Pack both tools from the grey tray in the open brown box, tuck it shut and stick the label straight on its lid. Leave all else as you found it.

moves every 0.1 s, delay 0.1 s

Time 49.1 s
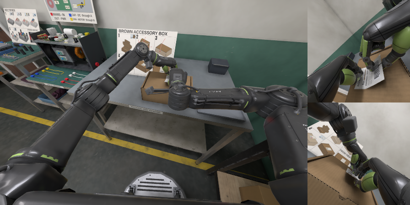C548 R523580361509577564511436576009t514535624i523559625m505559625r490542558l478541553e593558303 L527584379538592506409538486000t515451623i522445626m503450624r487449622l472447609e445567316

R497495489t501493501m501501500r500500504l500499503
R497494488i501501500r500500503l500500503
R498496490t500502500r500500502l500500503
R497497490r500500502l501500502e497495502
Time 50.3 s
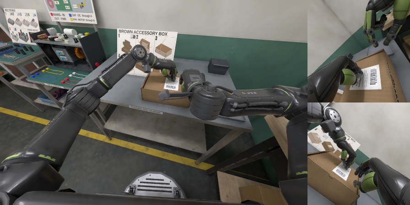C548 R535572341506584554507446584014t515532625i524561625m506561625r490540566l479540559e605553296 L525584370537593507408537485000t514452623i521446626m503450625r487449622l472447609e435570315

R547489489488495500500e546491445 L500507499
R547489488488495501500
R546488489488495501500 L500505500t503489495
R546489489488495500500 L500498499
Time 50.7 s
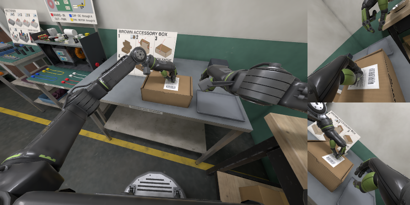C547 R555568336501593538501462593014t515532625i524561625m506561625r490540566l479540559e624550273 L524585370537592507409538485000t514451623i521445626m503450625r487449622l472447609e434572315

R543489490489496500500 L499490495
R526493493493497501500 L495489482
R508496496498499500500 L491495470
L492507475
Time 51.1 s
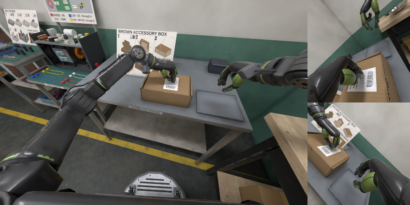C548 R569565332498597526496474597014t515532625i524561625m506561625r490540566l479540559e631549255 L523582365537593506408537485000t514452623i521445626m503450625r487449622l472447609e431571314

L496514488
L499512498
L500507499
Lt502488495
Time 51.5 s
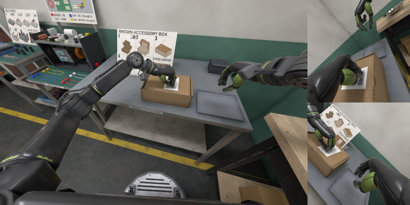C547 R570564332499597526496474596014t515532625i524561625m506561625r490540566l479540559e632549255 L522585361537593507409538485000t514452622i521445626m503450624r487449622l472447609e427575313

L500504500
L500489500
L500475500
L500475499t502489495
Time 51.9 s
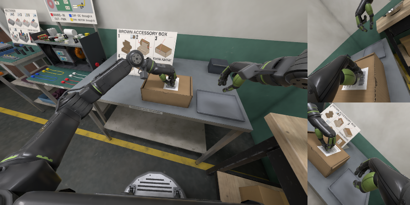C548 R570565332499597526496474597014t515532625i524561625m506561625r490540566l479540559e632549255 L522582361537593506408537485000t514452623i521445626m503450625r487449622l472447609e427574313

Lt502489496
hold
Lt502489496
Lt502491496i500510496
R499499499 Lm501503499
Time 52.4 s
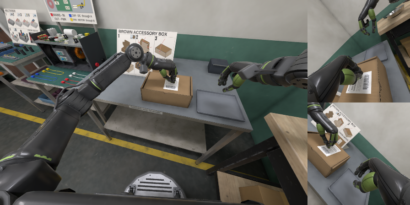C548 R570564332499597526496474596014t515532625i524561625m506561625r490540566l479540559e631549255 L522578360537593506408537485000t514452623i521445626m503450625r487449622l472447609e428571314

Lt502497499i500507498m501501500
R498499499 Lt501501500i499504499
Lt500501500i499504499m500501500
Lt500501500i499503499m499500500
Li500503499
Lt500500499
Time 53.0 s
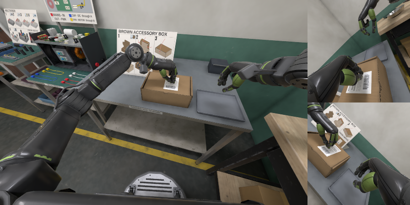C548 R569564332499597526496474596014t515532625i524561625m506561625r490540566l479540559e631549255 L522578360537593506408537485000t515455624i522446626m503450625r487449622l472447609e428571314

Lt500499499
R499499499 Lm501500500
R499498499t500493500i500507500m500507500 L497495499t499500500i500502499m500499500r500499500l500499500
R499495497t500481500i500519500m500519500 L490481498500499500500t499515504i501487503m499484504r499487503l497487503e492487501
R498492495t500471500i500528500m500525500 L479470496500497500500t499540503i501464502m499463504r499464504l497464500e483483499
R497490494t500468500i500534500m500529501 L465475492499494500500t501551500i500457500m501449500r499452500l500454493
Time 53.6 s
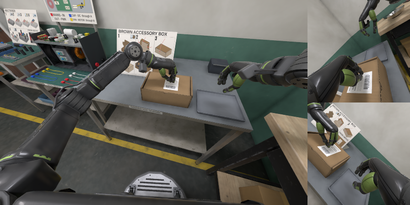C548 R569564332499597526497474596030t515525625i524569626m506569626r490540566l479540559e631549255 L521575360537593506408537485000t514458624i522444627m503446626r487445623l471444610e426569314

R497490494t500476499m500527500 L455486490499493501500t501542496i498464495r501465498
Rt500484497i499512498m500518499 L450492490499493501500i498477495m501481496r502483497l503484493
Rt500493498i499505499 L451492490499493501500m500493498r501491497l501494497
L451492490499492501500t500502500i500497499m500497499
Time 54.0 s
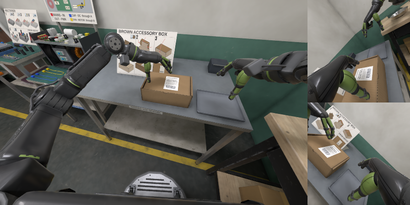C548 R569561330499596526496474596096t515491624i524602626m506604626r490540566l479540559e631548255 L503568357535593509410536476096t515510624i521397625m504397627r487399623l471399604e412566309

L451492489499492501500r500496499
L451493489499493501500e465495475
L451492490499493501500e466493473
L451491490499493501500e468493471
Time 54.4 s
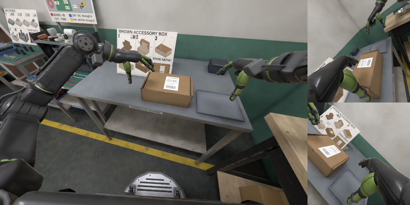C548 R569561330499597526496474596096t515488623i523606624m506606625r490540566l479540559e632548255 L480564352532594513413535464096t515512623i521395624m504394626r487393622l471396602e392564295

L451491490499493501500
L451492490499492501500
L456493490499493501500
L474495494
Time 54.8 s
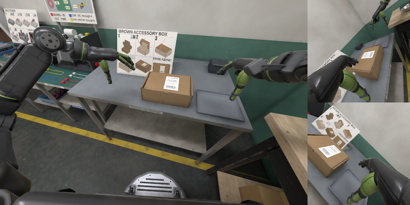C548 R569561330499597526496474596096t515488623i523606624m506606625r490540566l479540559e632548255 L461561349530594515417534455096t515512623i521394624m504394626r487393622l471396602e383563286

L492498498
L500500500
hold
hold
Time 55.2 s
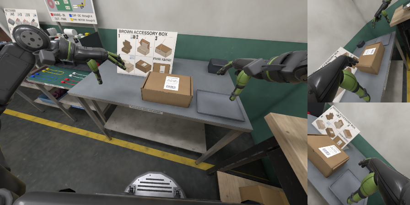C548 R569561330499597526496474596096t515488623i523606624m506606625r490540566l479540559e632548255 L455560347529594515419533452096t515512623i521394624m504394626r487393622l471396602e380562281

L500499499500499500500
hold
L500499499500500500500
hold
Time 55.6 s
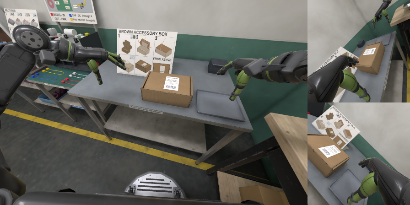C547 R569561330499597526496474596096t515488623i523606624m506606625r490540566l479540559e632548255 L455560347529594516419533452096t515512623i521394624m504394626r487393622l471396602e380562281

hold
hold
hold
hold
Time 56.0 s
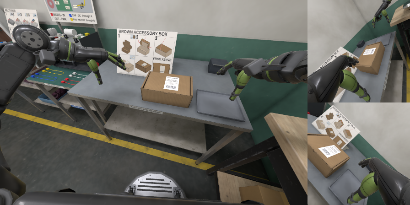C548 R569561330499597526496474596096t515488623i523606624m506606625r490540566l479540559e632548255 L455560347529594515419533452096t515512623i521394624m504394626r487393622l471396602e380562281

hold
hold
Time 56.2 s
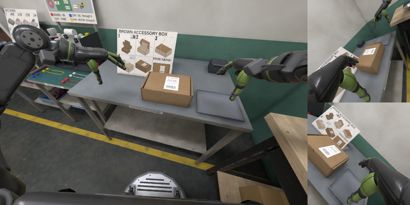C548 R569561330499597526496474596096t515488623i523606624m506606625r490540566l479540559e632548255 L455560347529594515419533452096t515512623i521394624m504394626r487393622l471396602e380562281

hold
hold
hold
hold
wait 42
done
